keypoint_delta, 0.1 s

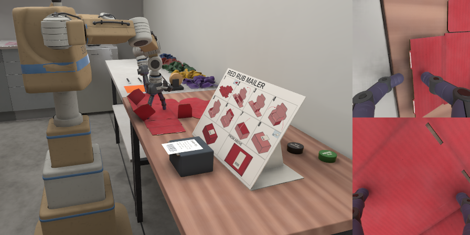R -95 487 1382, 0 100 1, -49 1 -87, 126, tips 0 -73 147, 0 76 145. L -164 472 1688, 17 93 -31, 22 -35 -91, 25, tips 0 23 146, 0 -19 146. Base. Camera 502, 0 35 94, 100 0 0

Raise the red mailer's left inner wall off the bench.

R500511499494502491501499504t500511504i500480506 L500500499502499497499502505i500497501 B500500500
